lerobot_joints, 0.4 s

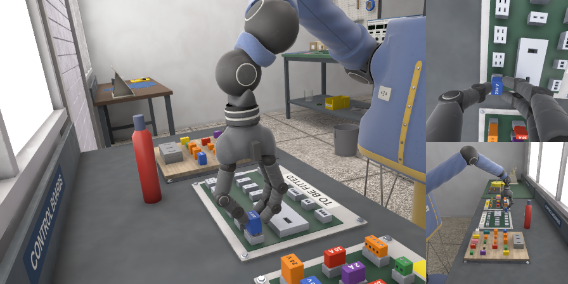R joints 126 -15 -123 75 -55 45 -1, 753 306 1006, -2 0 -100, -100 -7 2, 17, tips 0 -20 175, 15 19 177, -15 19 177. Torso joints 577. Base. Camera 932 838 1330, -21 -93 -30, -96 25 -11
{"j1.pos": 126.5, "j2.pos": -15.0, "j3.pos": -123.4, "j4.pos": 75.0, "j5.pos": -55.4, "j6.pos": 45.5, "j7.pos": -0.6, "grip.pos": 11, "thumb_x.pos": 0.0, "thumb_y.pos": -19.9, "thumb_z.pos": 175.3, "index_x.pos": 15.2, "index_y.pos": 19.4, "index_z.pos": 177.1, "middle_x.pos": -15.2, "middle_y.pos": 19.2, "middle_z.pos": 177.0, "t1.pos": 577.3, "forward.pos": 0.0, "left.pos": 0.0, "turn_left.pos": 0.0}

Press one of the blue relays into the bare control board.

{"j1.pos": 125.8, "j2.pos": -15.1, "j3.pos": -123.6, "j4.pos": 75.2, "j5.pos": -55.3, "j6.pos": 44.9, "j7.pos": -0.5, "grip.pos": 1, "thumb_x.pos": 0.0, "thumb_y.pos": 5.1, "thumb_z.pos": 163.2, "index_x.pos": 15.2, "index_y.pos": -0.5, "index_z.pos": 169.2, "middle_x.pos": -15.2, "middle_y.pos": -0.7, "middle_z.pos": 169.4, "t1.pos": 576.1, "forward.pos": 0.0, "left.pos": 0.0, "turn_left.pos": 0.0}
